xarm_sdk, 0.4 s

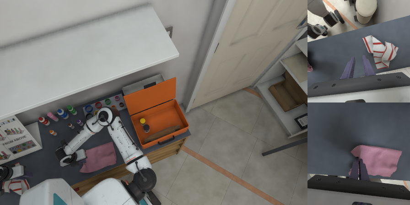R 390 -25 40, -2 -4 -100, -33 -94 4, 4. L 504 244 102, 0 0 -100, 39 92 0, 30. Base. Camera -14 -242 1281, 31 -26 -91, -65 -76 -1
right.set_servo_cartesian([390.5, -25.2, 40.4, 177.4, 0.1, -19.3])
right.set_gripper_position(25)
left.set_servo_cartesian([503.8, 244.2, 102.1, -179.9, 0.1, 156.9])
left.set_gripper_position(199)
base.move(0.0, 0.0, 0.0)

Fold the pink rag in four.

right.set_servo_cartesian([389.7, -26.7, 44.5, 178.2, -0.1, -19.5])
right.set_gripper_position(23)
left.set_servo_cartesian([503.8, 244.3, 102.1, -179.9, 0.1, 156.9])
